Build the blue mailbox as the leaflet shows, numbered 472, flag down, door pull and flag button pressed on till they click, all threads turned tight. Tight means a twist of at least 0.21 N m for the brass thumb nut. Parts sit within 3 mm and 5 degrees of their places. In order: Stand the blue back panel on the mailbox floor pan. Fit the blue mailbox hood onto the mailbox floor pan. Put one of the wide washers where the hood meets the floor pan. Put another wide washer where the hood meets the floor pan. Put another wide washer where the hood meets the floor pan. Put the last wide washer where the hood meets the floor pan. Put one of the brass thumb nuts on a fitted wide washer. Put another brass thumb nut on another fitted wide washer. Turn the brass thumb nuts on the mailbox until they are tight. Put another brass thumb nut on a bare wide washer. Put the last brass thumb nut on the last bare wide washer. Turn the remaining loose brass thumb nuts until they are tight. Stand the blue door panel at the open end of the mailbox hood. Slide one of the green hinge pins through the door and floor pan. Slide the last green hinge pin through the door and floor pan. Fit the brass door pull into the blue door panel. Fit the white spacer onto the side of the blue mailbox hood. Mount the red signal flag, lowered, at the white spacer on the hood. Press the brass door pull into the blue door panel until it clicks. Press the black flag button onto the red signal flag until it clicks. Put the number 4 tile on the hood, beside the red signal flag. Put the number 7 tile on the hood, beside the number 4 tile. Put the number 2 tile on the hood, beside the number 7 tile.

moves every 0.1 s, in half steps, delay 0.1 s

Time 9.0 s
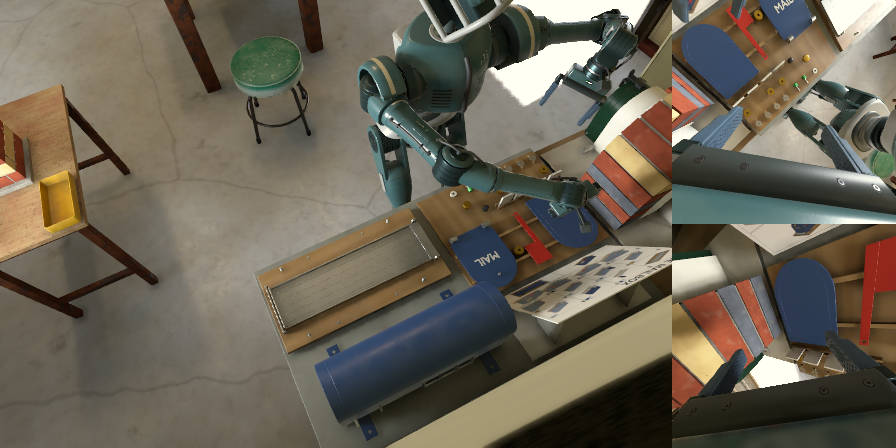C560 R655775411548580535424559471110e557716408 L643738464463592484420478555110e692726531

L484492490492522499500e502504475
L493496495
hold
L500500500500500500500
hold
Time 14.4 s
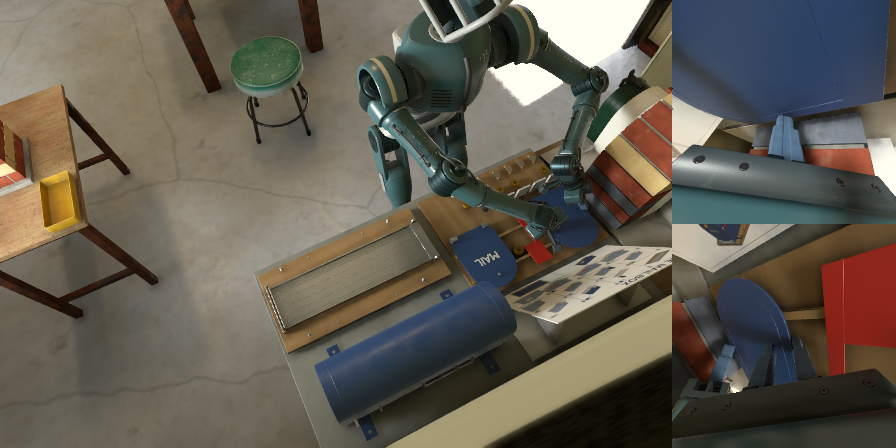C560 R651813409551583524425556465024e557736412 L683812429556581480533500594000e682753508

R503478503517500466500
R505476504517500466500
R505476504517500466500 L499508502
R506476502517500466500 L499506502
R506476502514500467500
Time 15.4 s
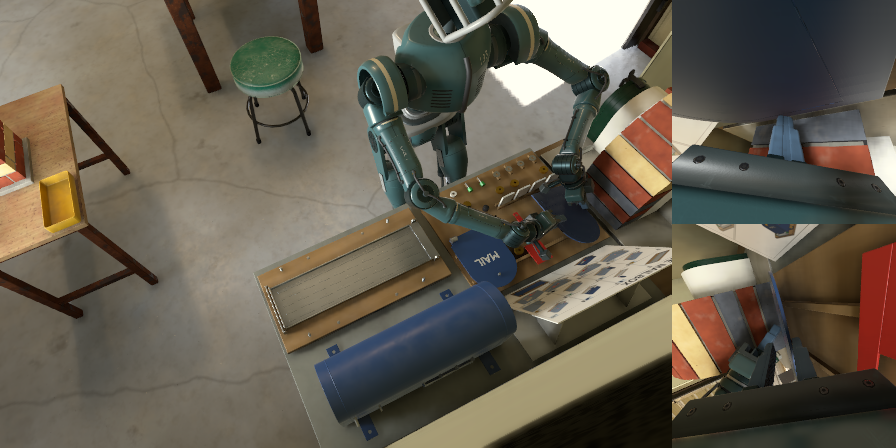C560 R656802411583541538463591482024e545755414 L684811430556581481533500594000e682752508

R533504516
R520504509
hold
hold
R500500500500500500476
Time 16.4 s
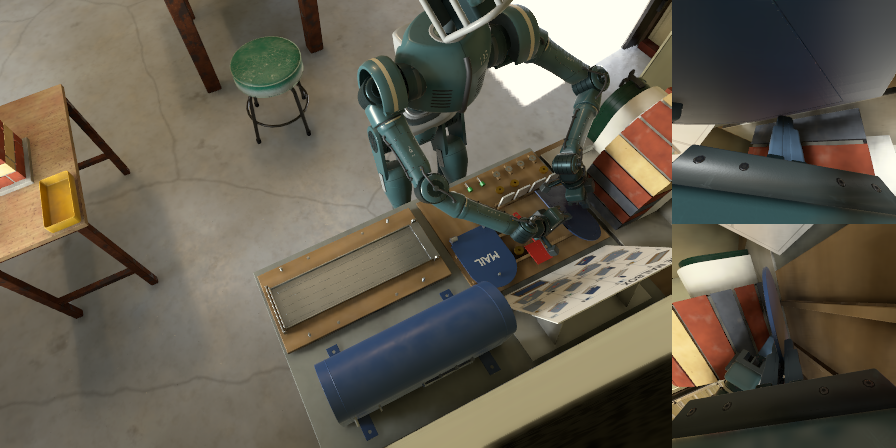C560 R661803414583541538463591482004e549755417 L684811430556581481533500594000e682752508

hold
hold
R502498501 L490492503
R500496500 L485476505
R497486497 L483462505
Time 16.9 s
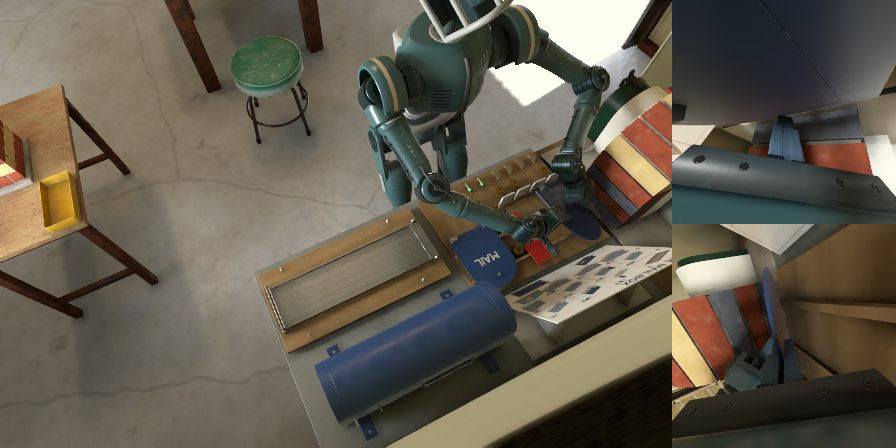C560 R661803414583541539463591482003e550755417 L683810430555581481533500594000e682752508

R489476494503500499500 L483454505499500502500
R477462492515504499500 L483432500496496511500
R462452487530510500500 L482408491492492523500
R455452484536512500500 L481400482489490530500
R457462485538512501500 L481404476488490534530
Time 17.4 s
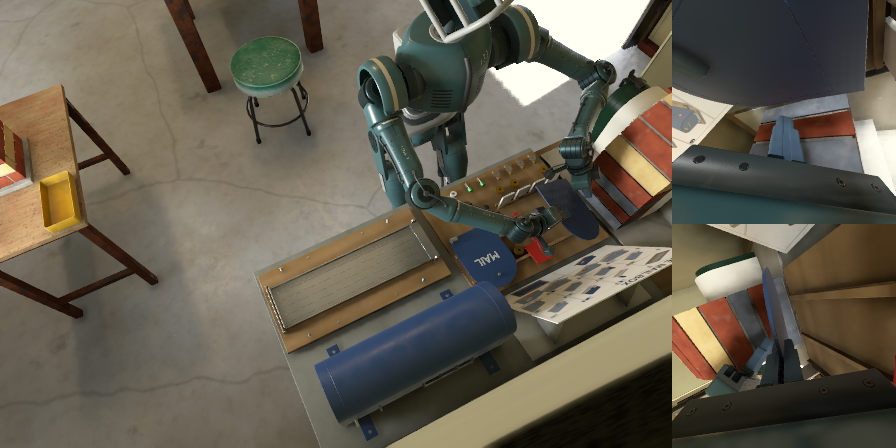C560 R654793411585535540462593500003e539753410 L678790429544587478528509595000e686746508

R459470485538512501500 L482412474487486536500
R460472486538510501500 L478418471490484535500
R459472483538510501500 L474424467490484535500
R461474484539510499500 L472432466491486531500
R460476486539510499500 L482458479495490520500
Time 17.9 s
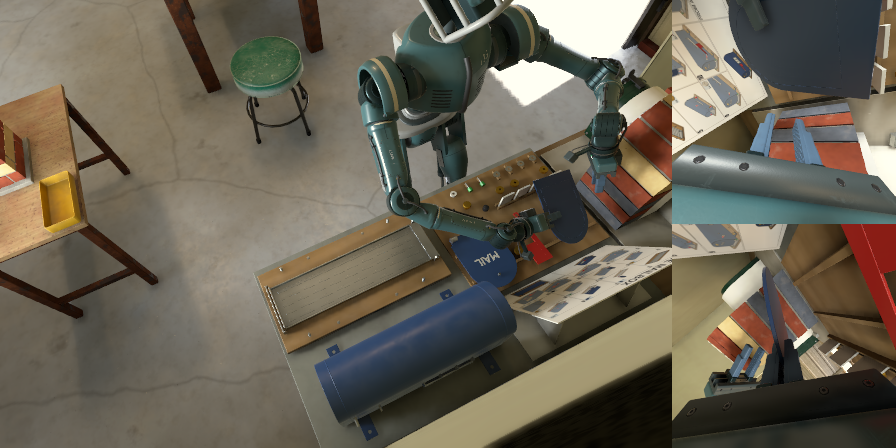C560 R644785407589522541463586536003e526755407 L671768421519594473510526596030e686741502

R460476486539510499500
R461480484536510500500 L500500500
R464480483537508498500e462502499
R464480483539508499500e464504500
R463482485539508499500
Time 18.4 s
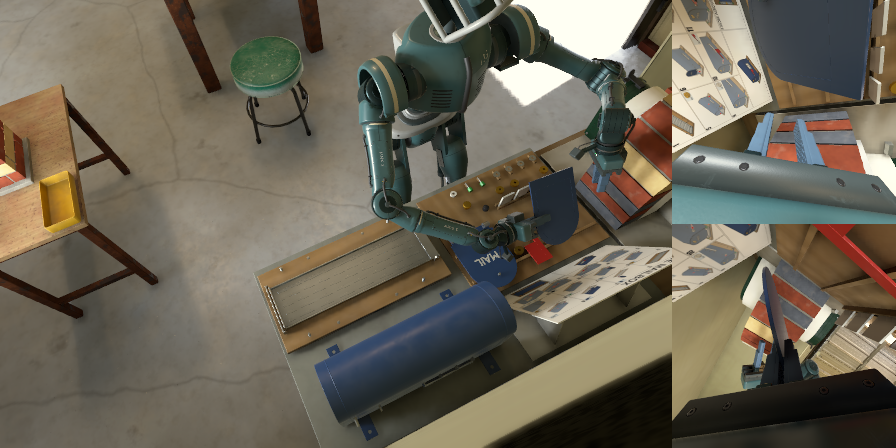C560 R633780403592508538468568566003e515757407 L670766420516595472507527596030e686741501

R463482485539508499500
R464480483539508499500
R466482483537506498500
R466484483537506496500
R466484483537506496500
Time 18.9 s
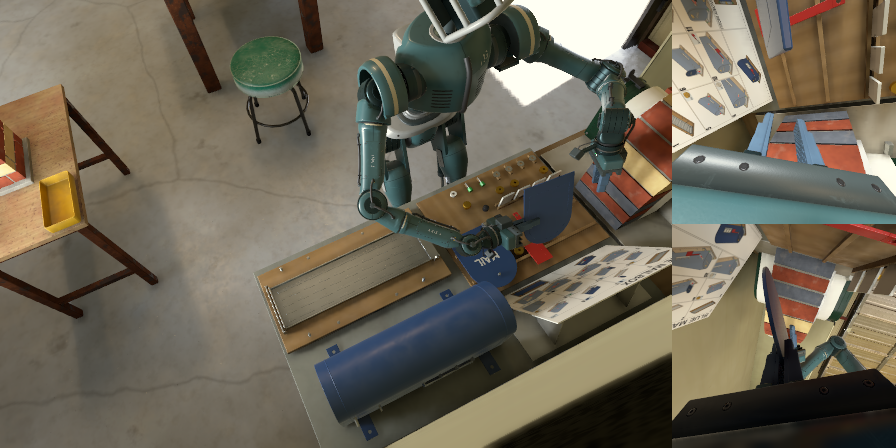C560 R625776399595496532472544585003e507759408 L670766420516595472507527596030e686741501

R464484481539506497500
R464484481539506497500
R466488482537504496500
R467486480537504496500
R466488482538504495500
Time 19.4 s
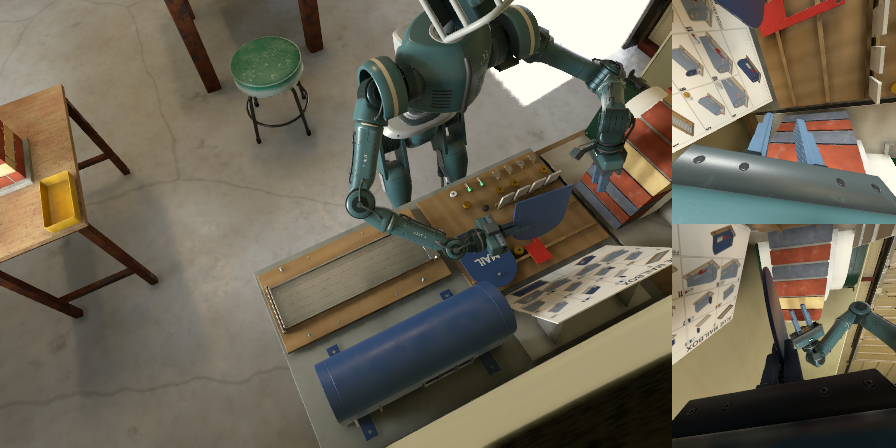C560 R615772394596483523478509597003e497761411 L671766420516595472507527596030e686741501

R464488481538504495500
R465488479538504495500
R467486480538504495500
R467490480538504495500
R467490480537504492500
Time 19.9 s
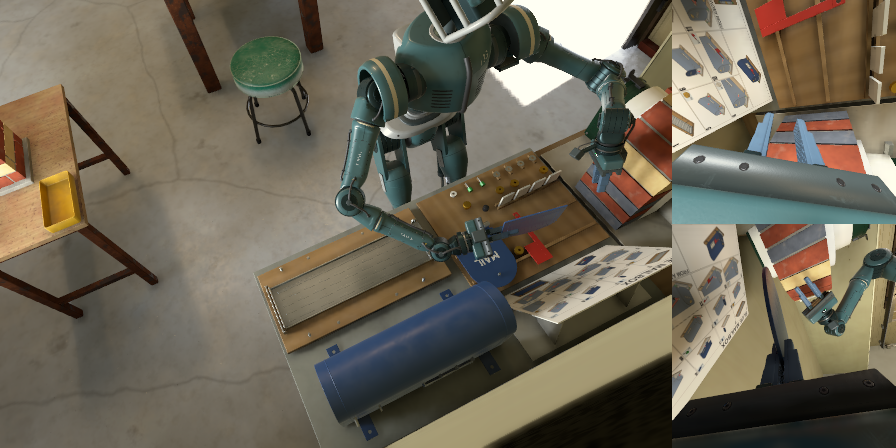C560 R606769388596473511482475595003e489762415 L671766420516595472507527596030e686741501

R467490480537504492500
R467490480537502492500
R468492478537502492500
R468492478538502490500
R468492478538502490500
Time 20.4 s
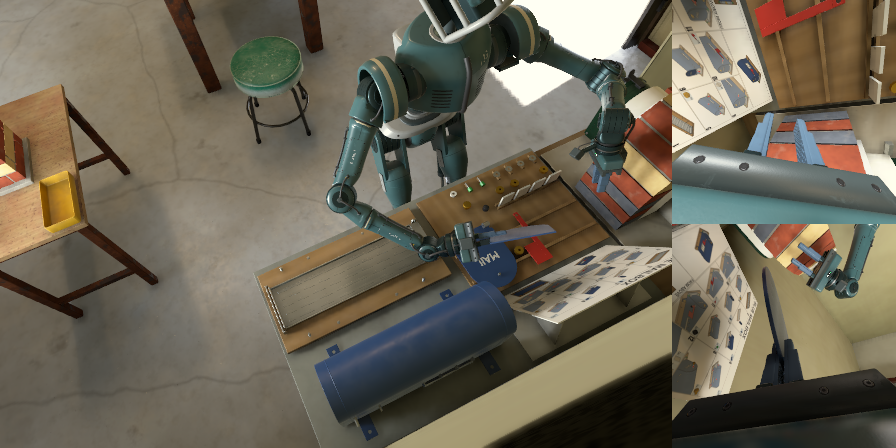C560 R597766382594465497482445581003e483762418 L671766420516595473507527596030e686741501

R468492478538502490500
R469492478535502491500
R481496487521502495500
hold
hold
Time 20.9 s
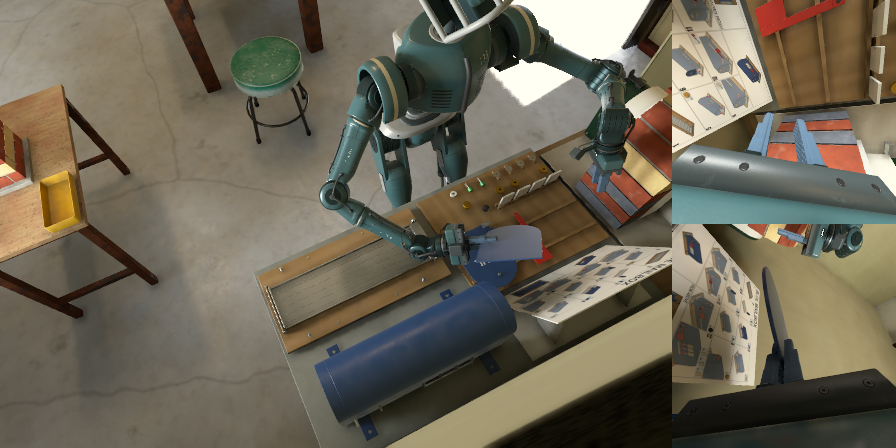C560 R591765378591462487480428567003e479762420 L671766420516595473507527596030e686741501

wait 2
B499498500
B497495500
R497498501501500498500 B495492500
R497498501 B493488500
B491485500
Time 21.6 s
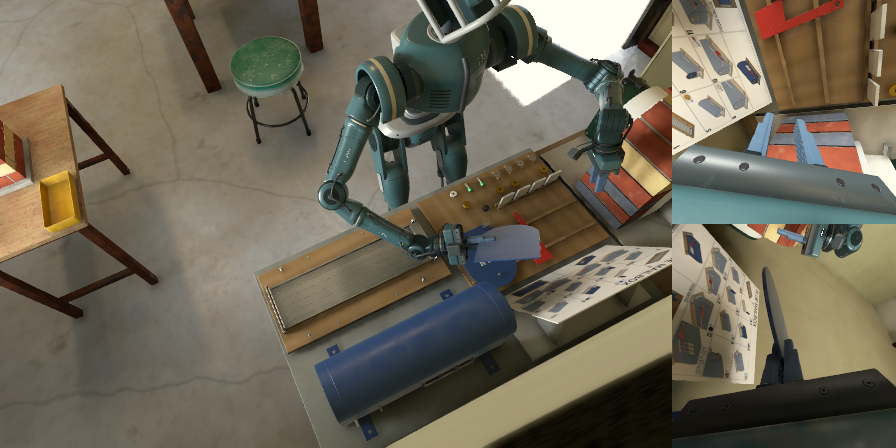C560 R588765379591461487479428567003e476762421 L668766420516595472507527596030e682741501

B489482500
B487479500
B485476500
B483473500
B482471500
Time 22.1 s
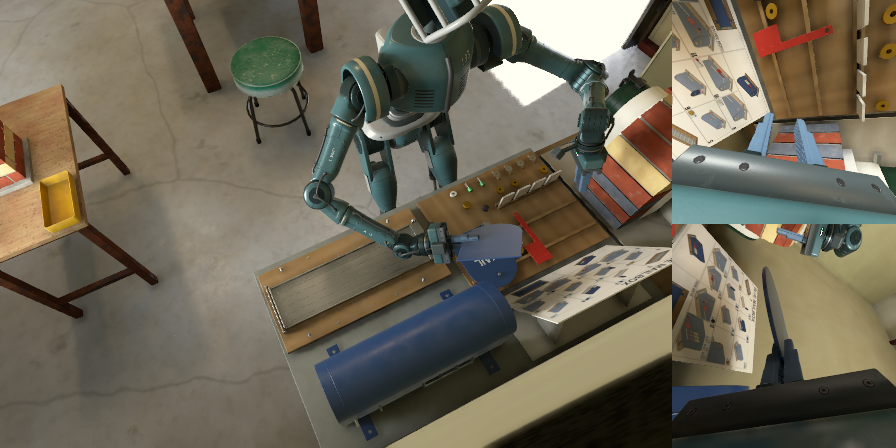C560 R576765380591461487479428567003e462762423 L655766421516595473507527596030e669741503

B481469500
B480467499
B478464499
B477463500
B476462500
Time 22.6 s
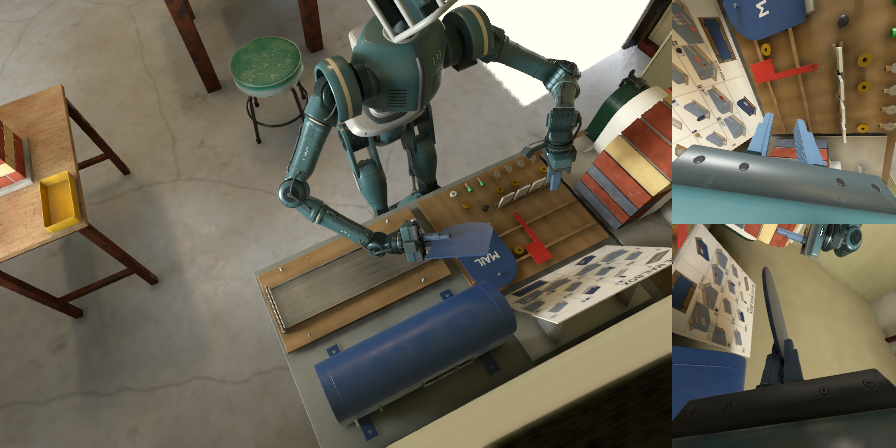C560 R557765382591461487479428567003e446762424 L637766423516595472507527596030e653741504

B476461500
B476460500
B476460500
B475460500
B475460500
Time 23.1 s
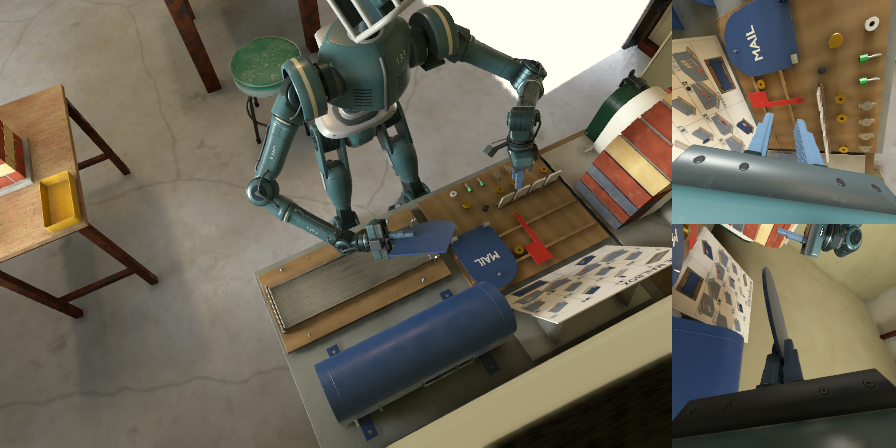C560 R531765385591461487479428567003e416762428 L610766426516595472507527596030e623741508

B476460500
B476461499
B477463499
B478464500
B479465500
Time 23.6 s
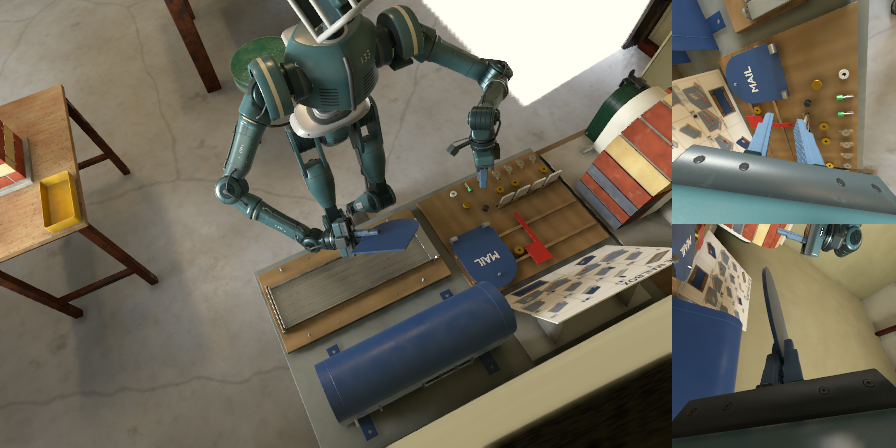C560 R508765388591461487479428567003e397762430 L588766429516595472507527596030e604741510

B479467500
B481469500
B483471500
B484474500
B485477500
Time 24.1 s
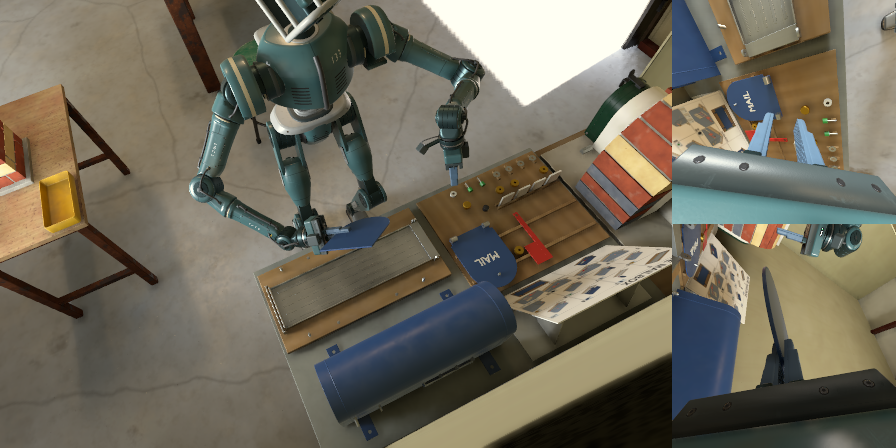C560 R487765390591461487479428567003e374762433 L567766431516595472507527596030e581741512

B487480500
B490483500
B492486500
B494489500
B495493500
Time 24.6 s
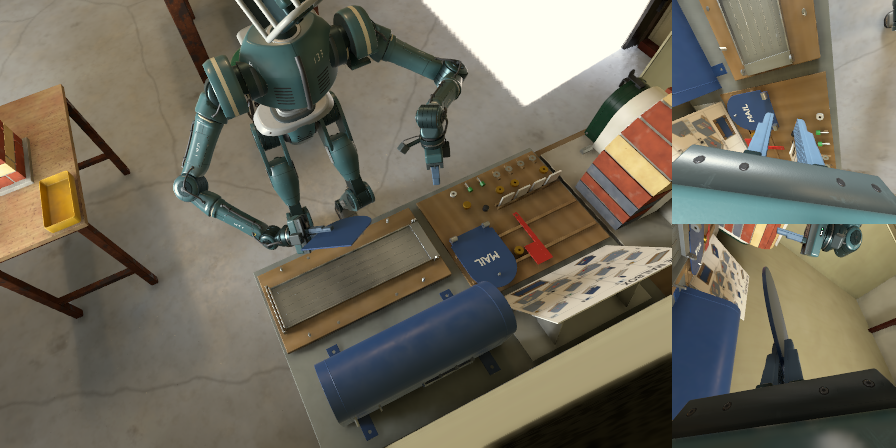C560 R477765391591461487479428567003e365762434 L556766432516595472507527596030e572741513

B497496500
hold
hold
hold
R486496491515500495500 L485474484497492514500
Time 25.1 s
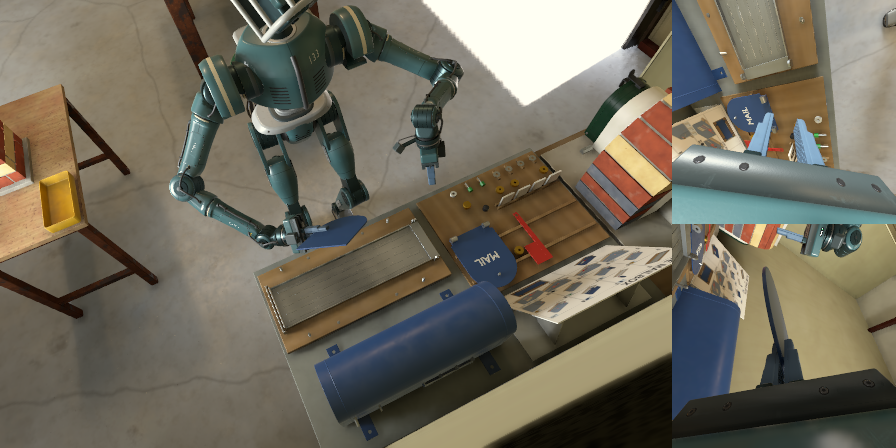C560 R474765391591461487479428567003e363762434 L554766433516595472507527596030e570741513

R473494482529502489500 L469450468494484528500
R466496477536502488500 L458440457492482533500
R466496475536502488500 L456448457492480533500
R468494476536502488500 L453456453495480532500
R468496478534502487500 L449464452495480532500
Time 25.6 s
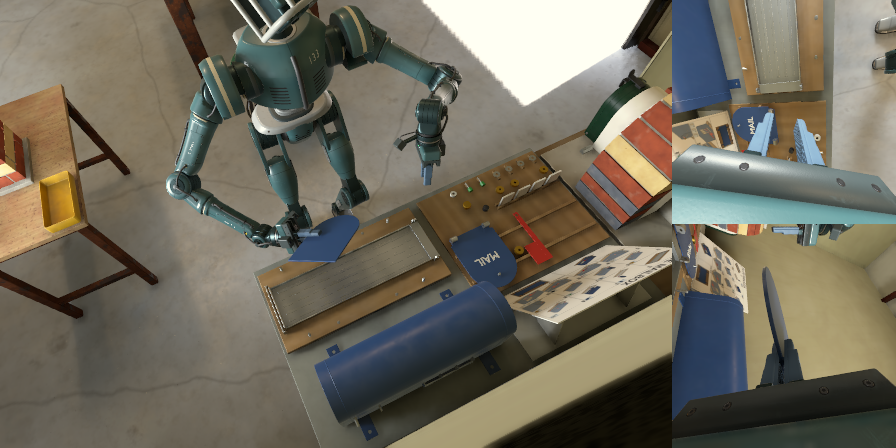C560 R468764387588459476474416548003e359762436 L546756425499595469489531594030e567740504

R466498477535502485500 L445476451495478532500
R468496476535502485500 L446488449495478532500
R468496476535504485500 L445506451495478532500
R468496476533504484500 L447520453497478531500
R468498478534502482500 L453530458497476531500
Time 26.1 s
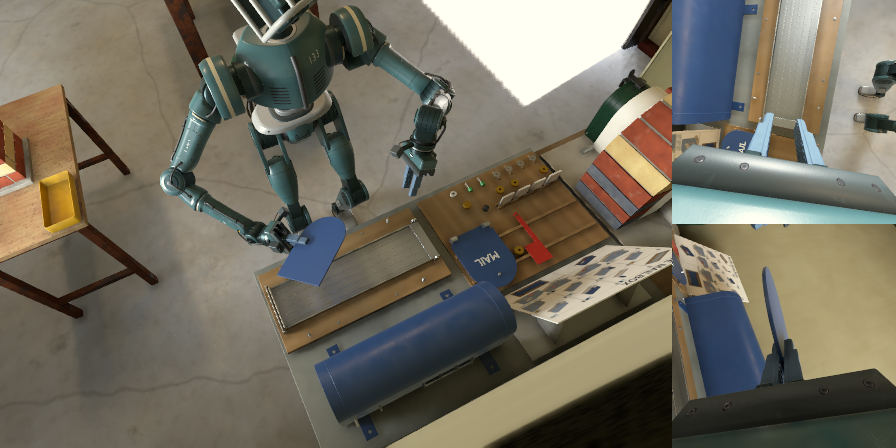C560 R459764380581460458463408516003e353761440 L531751410477589461459527587030e558744492

R468498476534502482500 L458540464497476531500
R468500476534504482500 L465548468497476531500
R468498476532504482500 L468550471497478531500
R469500478532504482500 L473552475497478531500
R468500478532504482500 L477554481498478529500
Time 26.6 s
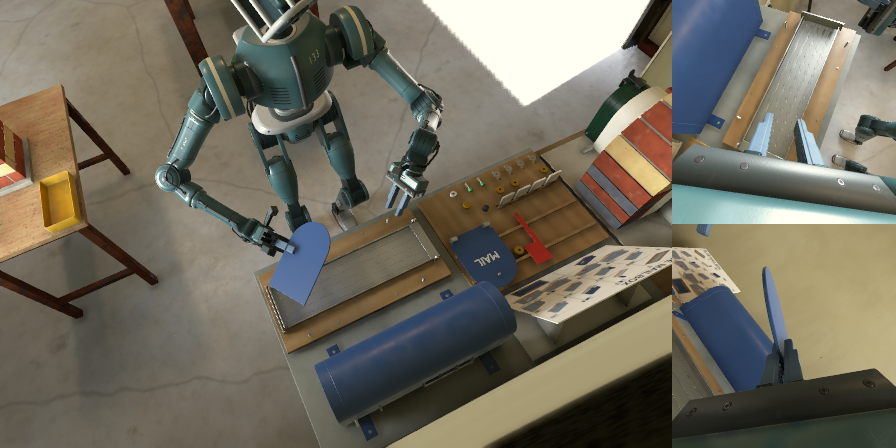C560 R451764374575463445450414491003e350761443 L521762401464581454438515577030e553753492

R468500478533504480500 L482548485499480525500
R468500476533504480500 L488538487499482521500
R470502477531506479500 L493526491499488515500
R469504478531506479500 L495514496499494508500
R469504478531506479500e488490504 L496506499
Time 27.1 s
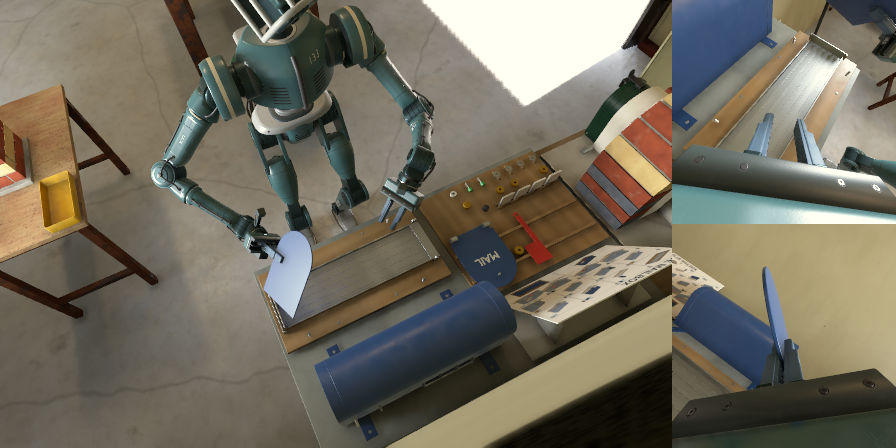C560 R442764368565470430434432468003e346759446 L517774397455572446424501565030e547763496

R468502476531506479500 L498502499499498502500
R470504477531506479500
R469506478529506478500
R469506478529508478500
R469508478530508477500
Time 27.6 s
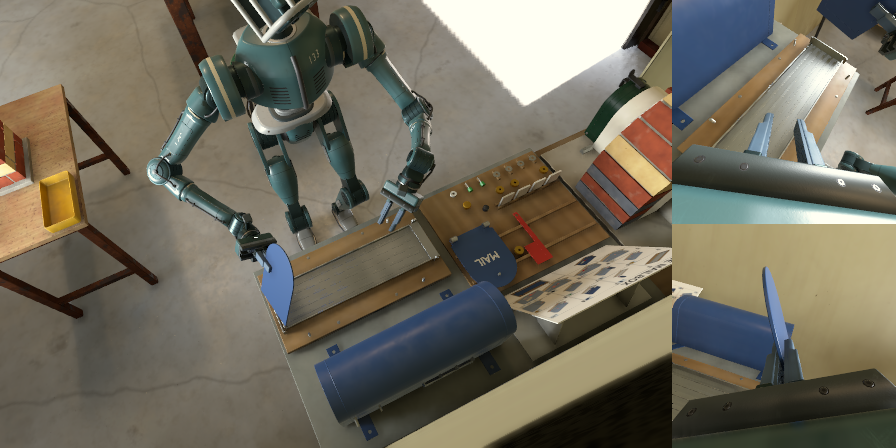C560 R434766362556481420422457455003e343757447 L517774397455571446423500564030e547763497

R471510479530508477500
R471512479527510478500
R474516482526510480500
R479518486524508481500
R486518491519508483500
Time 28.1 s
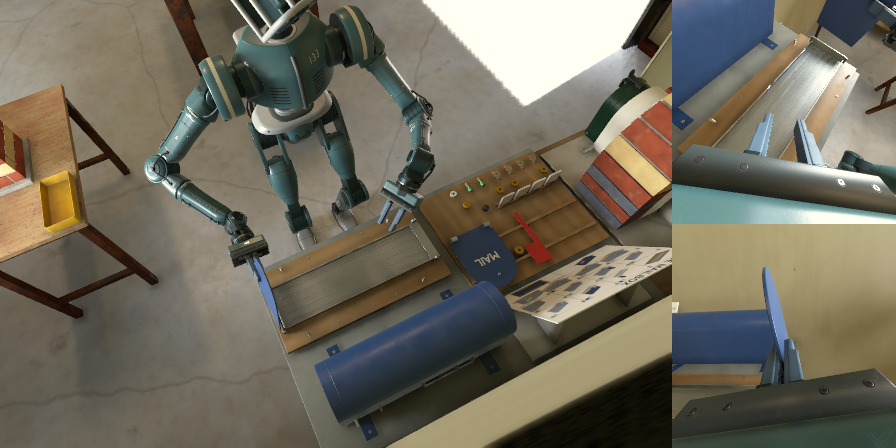C560 R427769356547494412412486454003e342756448 L517774397455571446423500564030e547763497

R491516495515506488500
R497510497509504493500
R498504499504502495500
R500502500501502496500
hold
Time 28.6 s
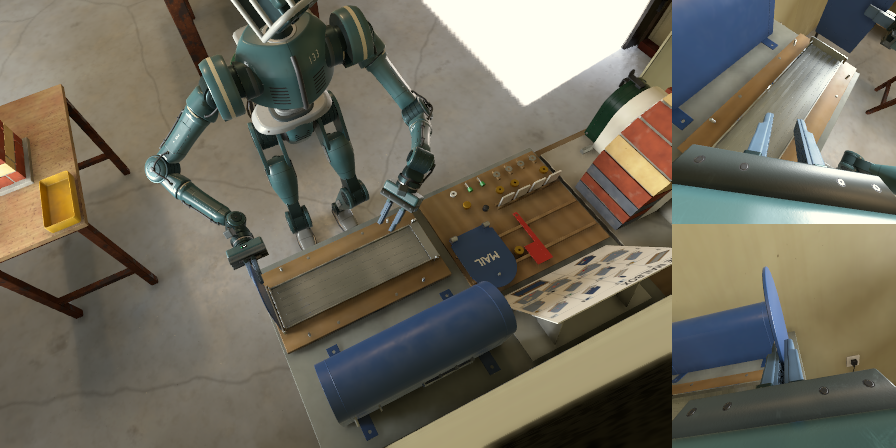C560 R425772355543499410410498457003e342757448 L517774397455571446423500564030e547763497

hold
R500498500500500500500
hold
hold
hold
R497504501498500495500
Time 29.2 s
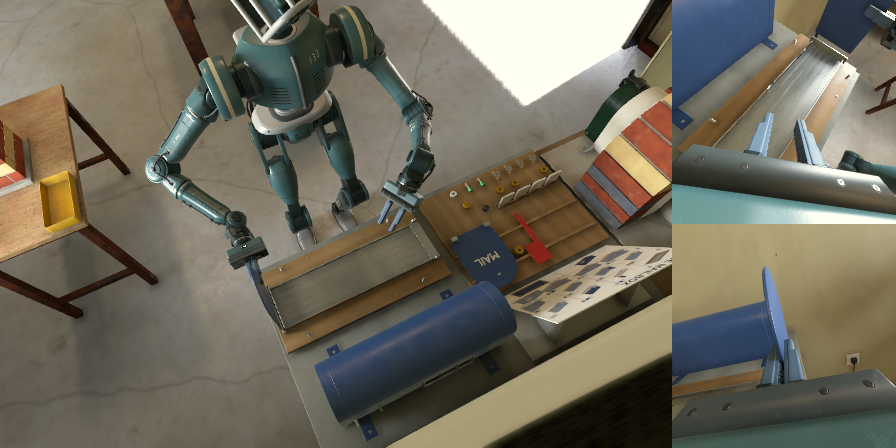C560 R425772355542500409409499458003e342757448 L517774397455571446423500564030e547763497

R496510501496502492500
R496514501496502492500
R497512501498502495500
R504508506
R507502505
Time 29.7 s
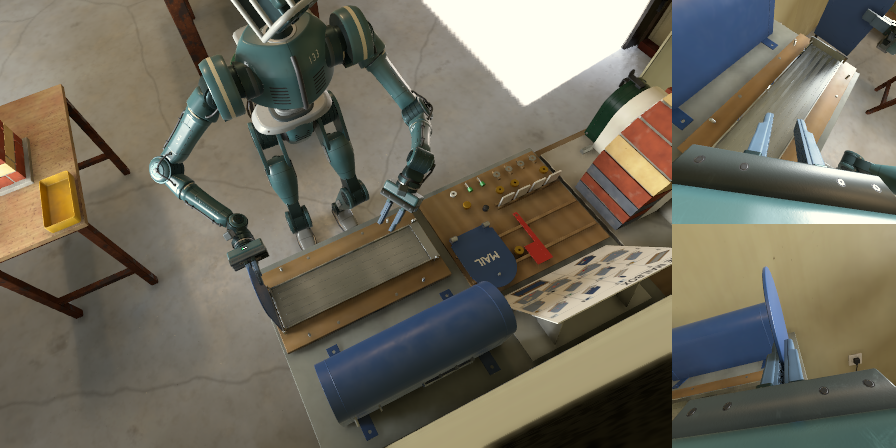C560 R424775355541496409409503458003e344761450 L517774397455571446423500564030e547763497

R508506503
R503510503
R500508506501496498500
R499504508501494498500
R503504503504494501500 L500500500
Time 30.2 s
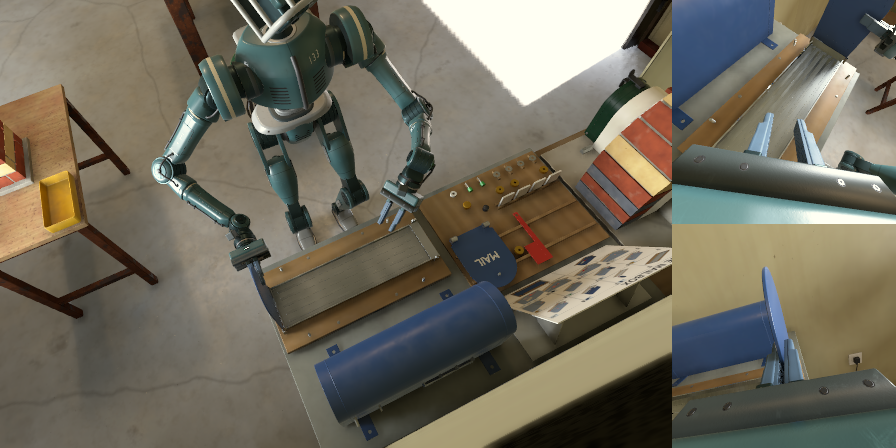C560 R425777356543496410410502457003e344761451 L517774397455571446423500564030e547763497

R508508496507498505500
R508514496506498506500
R507520498501500504500
R504522499499500502500
R502518501
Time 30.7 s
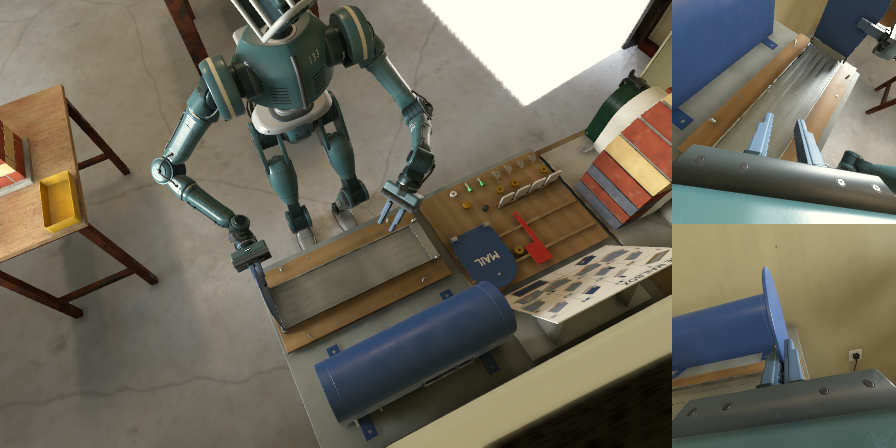C560 R426781356543500410410499457003e346762450 L517774397455571446423500564030e547763497

R500512500500500500500
hold
hold
hold
R500500500500500500522 L500500500521468524500
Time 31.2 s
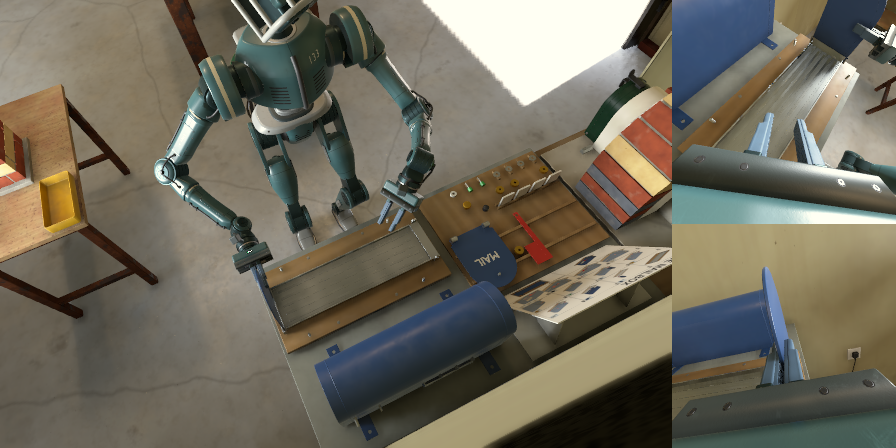C560 R426783356543500410410499457003e346763450 L517774397455571446423500564030e547763497

R499500504 L502500501542436549500
R489500524e480484508 L500500500552420561500
R477500547 L500500500552420563500
R472500560 L501500498552418563500
R473498558497500501500 L506496502549422560500
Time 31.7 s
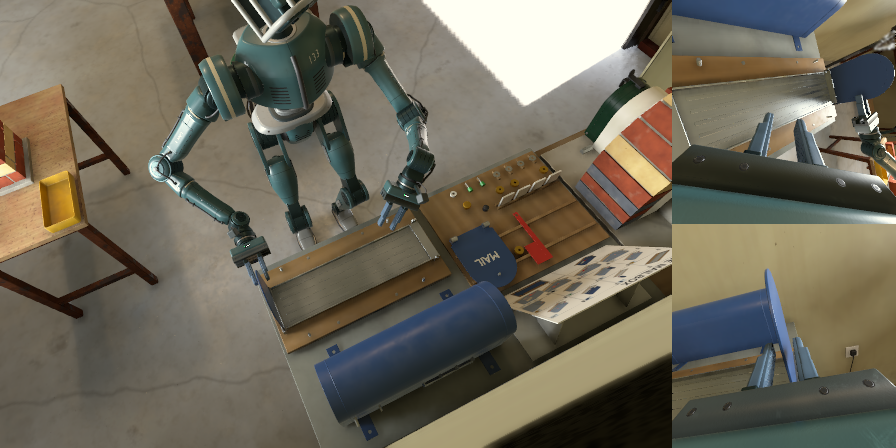C560 R422783364543501410410499457025e340759454 L517774397455571446418443493030e541767495

R480494544489500513500 L520468516524442547500
R489490530481500523500 L540444531495462532500
R496486522475500529500 L561442543481474523500
R497482520474500531504 L569456546478478520500
R496480518474502531500 L547476529485486512500
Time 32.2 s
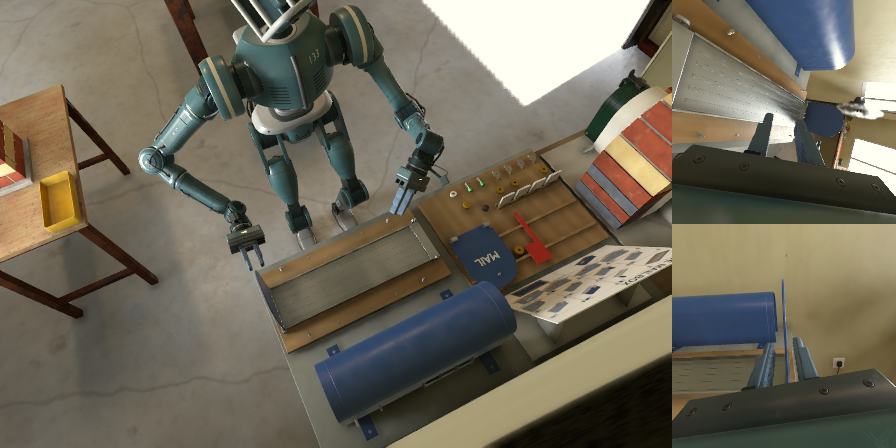C560 R420781372543495410412478459025e336755457 L526764404456559432446422468030e541772503

R498476516475502529500
R502476513475502529500
R502474511475502529500
R502472511475502529500
R502472511475502529500e493482491
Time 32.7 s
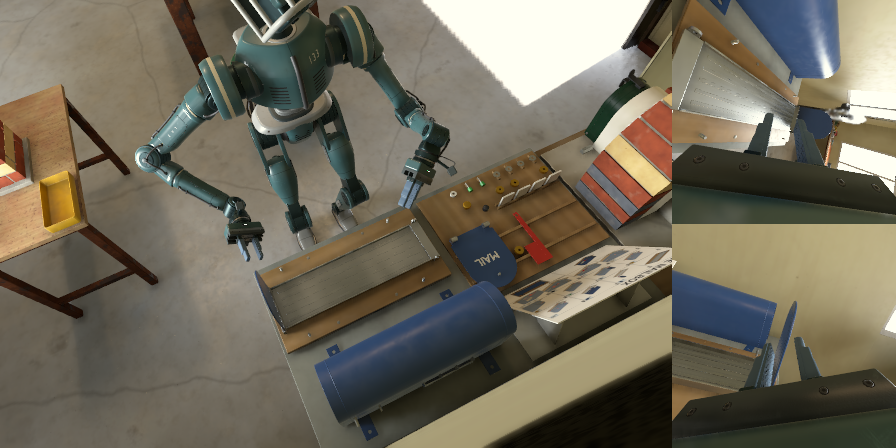C560 R419774376544485412421446469029e334753457 L530762406457554427450419469030e542774508

R502474511475502529500
R505472510475502529500
R506472508475502529500
R506470508473504529500
R506470508473504529500
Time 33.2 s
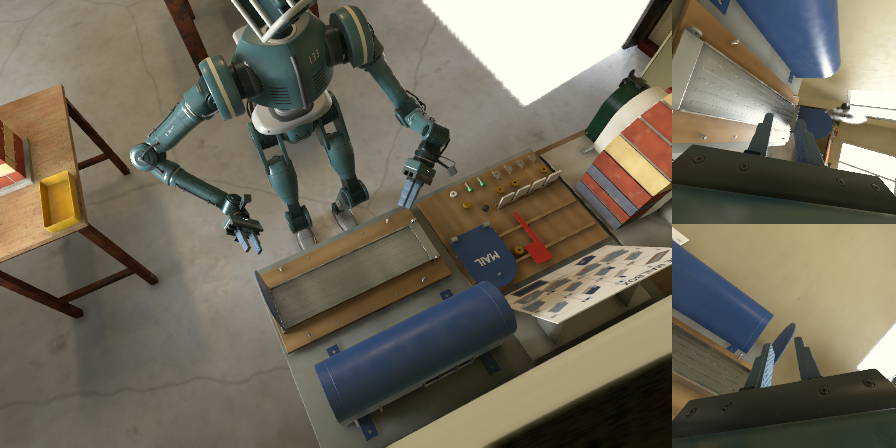C560 R421766379548476416441420489029e333748455 L530762406457554427450419469030e542774508

R506470506473504529500
R506470506473502529500
R506470506473504529500
R505470504473504529500
R507468505473504529500
